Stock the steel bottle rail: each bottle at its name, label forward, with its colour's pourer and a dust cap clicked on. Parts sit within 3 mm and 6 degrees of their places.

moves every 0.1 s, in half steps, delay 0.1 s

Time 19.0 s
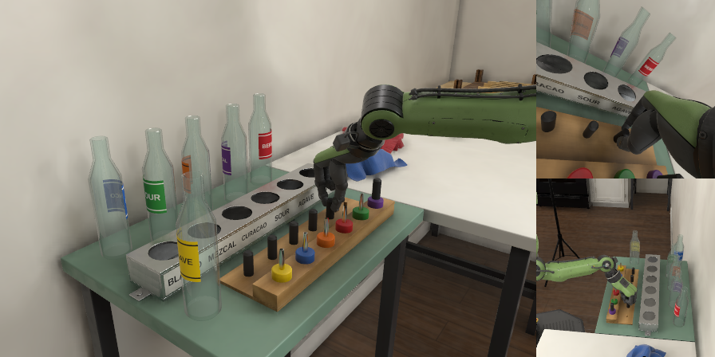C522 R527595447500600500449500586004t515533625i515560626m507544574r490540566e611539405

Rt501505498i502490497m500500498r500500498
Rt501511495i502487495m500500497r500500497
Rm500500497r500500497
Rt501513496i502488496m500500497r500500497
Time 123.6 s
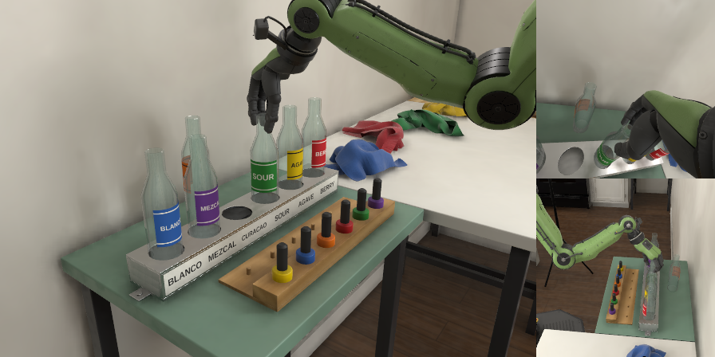C522 R496555447479598494471500596034t515522624i521571625m504571625r487571621e582535409

R503500501497512514500
hold
hold
hold
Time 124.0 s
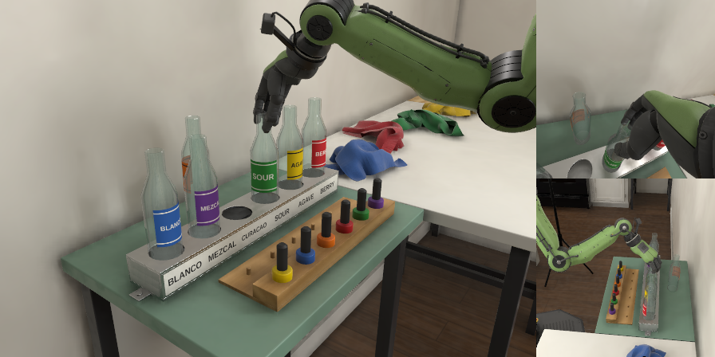C522 R496555448470595494479500598034t515522624i521571625m504571625r487571621e584535409

R499500498500500500500
Rt500509500i500493500m500492500r500492500
Rt500513500i500489500m500488500r500489500
R500500500t500512500i500489500m500489500r500489500
Rt500503498i499500499m500501499r500497500
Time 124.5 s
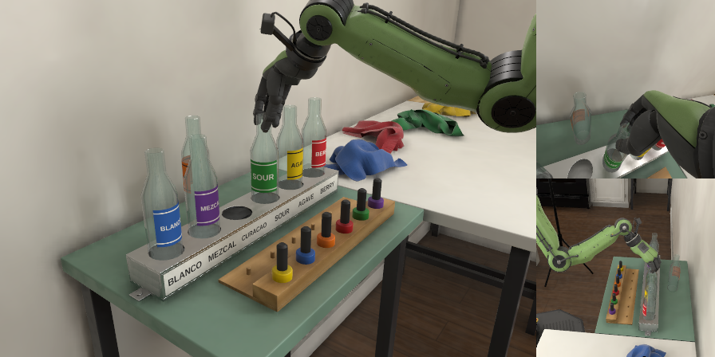C522 R496555447470595494479500598020t515528626i522564626m504564626r487561621e584535409

Rt501510496i499499498m500501498
Rt502516494i499495497m501498497
R499500498501498497500t501513496
R497498499502494492500i500491498m500494498r500499500
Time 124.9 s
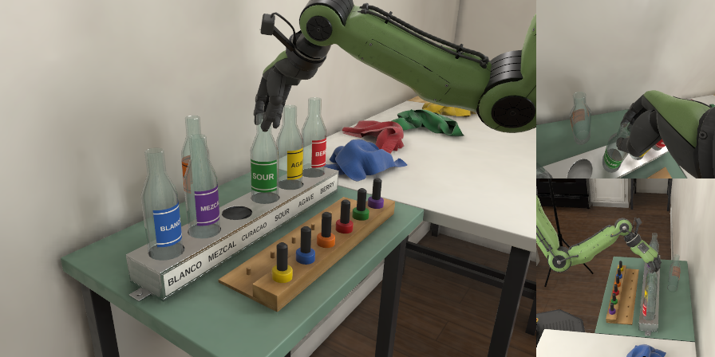C522 R496555448470595493478500598020t515531624i521566625m504566625r487562621e584535409

R494498499505484482500
R494498499509470473500t501512497
R493498497512458466500
R493498497515450464500
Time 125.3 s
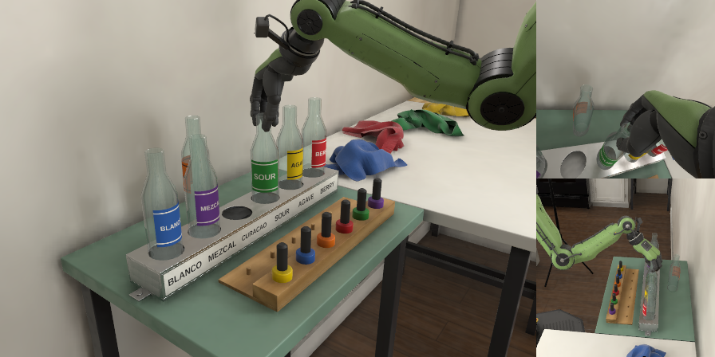C522 R496555447489599495460500591019t515531624i522565625m503565625r487561621e579534409

R493500497521444466500
R494500494523440469500
R497502492525438472500
R499502491529438475500
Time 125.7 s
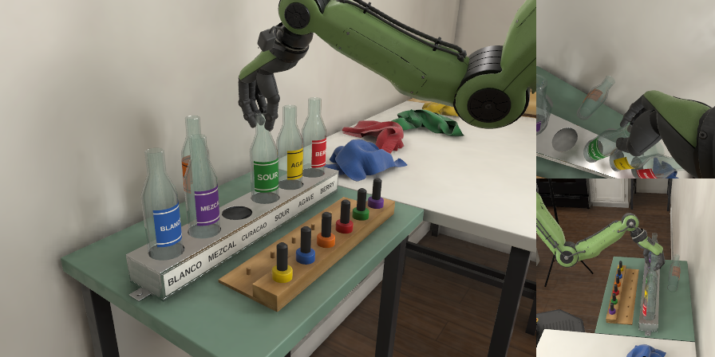C522 R496555447510599512425500566019t516531624i522565625m503565625r487560621e576534408

R500502493529442479500
R500504493528450485500
R501504494523460488500
R502504496516472492500
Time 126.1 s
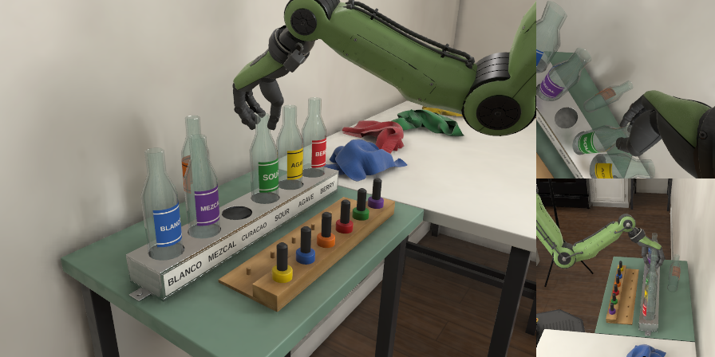C522 R496555446513592536406500534019t516531624i522565625m503565625r487560621e579536405

R501502497510484496500
R500502500
hold
Rt499513496
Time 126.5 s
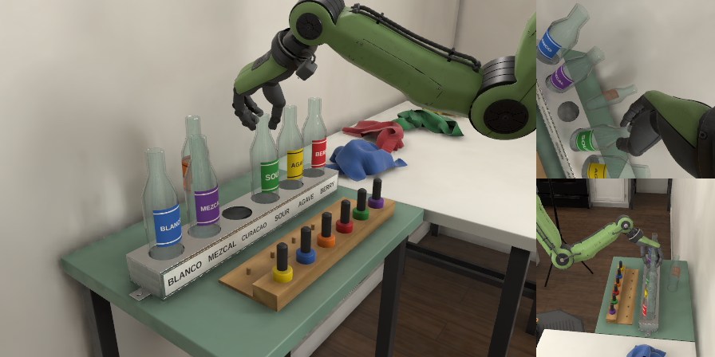C522 R496555446512590541404500528019t515531624i522565625m503565625r487560621e580537405

hold
hold
R501500502t500506498i499496499m501497499
R501498502t501500500i500500501m500499500
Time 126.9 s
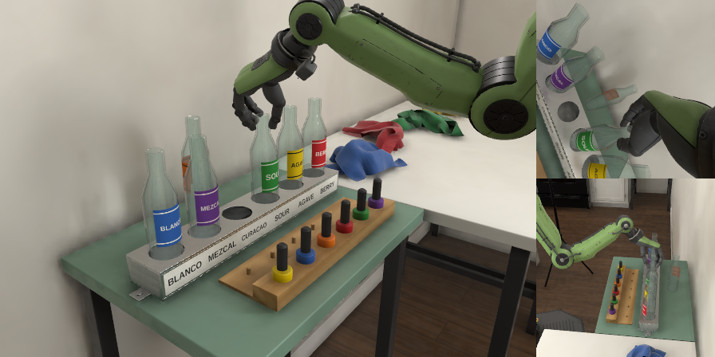C522 R496555446512590541404500528020t514530624i521565625m503565625r487560621e580537405

Rt501499500i500502500m500501500r500502500
R501494502t501498500i500503500m500503500r500503500
R500484500500502500500t500497500i500504500m500504500r500505500
R498470501t500491500i500508500m500508500r500510500
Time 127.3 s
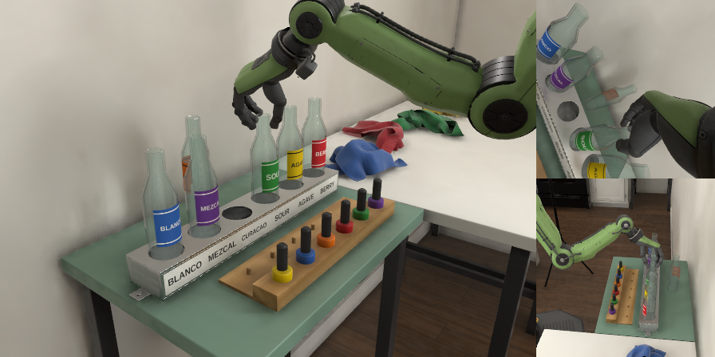C522 R496554446512590541404500529026t515527624i521568625m503568625r487564621e579536405

R494454502498506501500t500485500i500514500m500513500r500516500
R488442503494512502500i500510500r500515500
R475456506486520504500i500506500
R460476508478528509500m501502500
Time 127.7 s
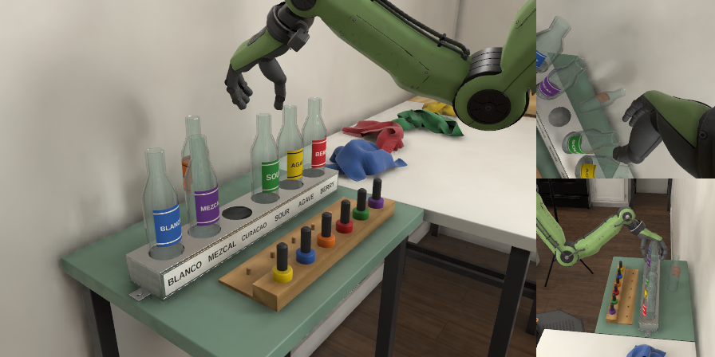C522 R493544447514592535407500537053t515513624i522580625m503581626r487581621e572532407

R447490510470540516500
R440496514466548521500
R439498512467550526500
R439498512469552529500
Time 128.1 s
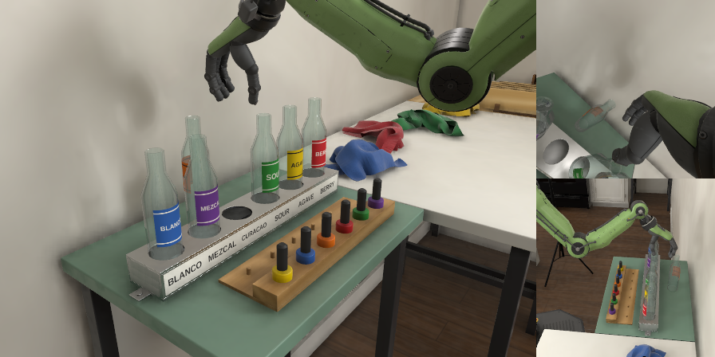C522 R481543448508599509424500565054t515512624i522581625m504581626r487582621e560525408

R441498511471550533500
R443500510475546535500
R449504509480538532500
R458508508484528527500
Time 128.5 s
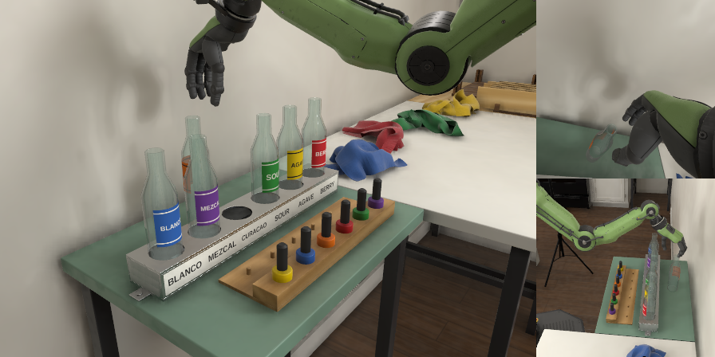C522 R468544450484598490449501586054t515512624i522581625m504581626r487582621e553521407

R474516504492516517500
R489520502496506509500
R498516501
R500506500
